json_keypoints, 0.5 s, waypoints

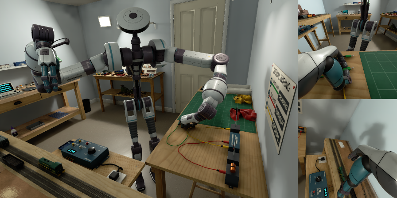R 504 -514 454, 0 0 -100, 100 0 0, 119, tips 21 -14 152, 30 130 154, 6 130 155. L 439 231 -4, -39 27 -88, 52 85 3, 0, tips 25 -44 130, 27 -72 132, 9 -54 86. Base. Camera 1325 -326 616, -89 28 -35, 32 94 -8
{"right": {"points": [504.0, -514.0, 573.7, 434.4, -514.1, 453.8, 573.4, -514.1, 453.7], "thumb": [21.3, -13.6, 151.9], "index": [30.0, 129.6, 153.6], "middle": [5.7, 130.3, 154.5]}, "left": {"points": [485.3, 198.7, 101.8, 444.0, 239.3, -3.7, 433.5, 222.3, -4.3], "thumb": [25.2, -44.1, 129.7], "index": [27.4, -72.3, 131.7], "middle": [8.9, -54.0, 86.5]}, "base": [0.0, 0.0, 0.000]}

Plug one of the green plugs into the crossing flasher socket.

{"right": {"points": [503.8, -514.1, 574.0, 434.2, -514.3, 454.0, 573.2, -514.3, 454.0]}, "left": {"points": [484.7, 197.6, 101.9, 443.4, 238.3, -3.6, 432.9, 221.2, -4.2], "thumb": [25.2, -45.4, 131.2], "index": [27.6, -71.1, 133.1], "middle": [8.9, -53.9, 80.0]}}
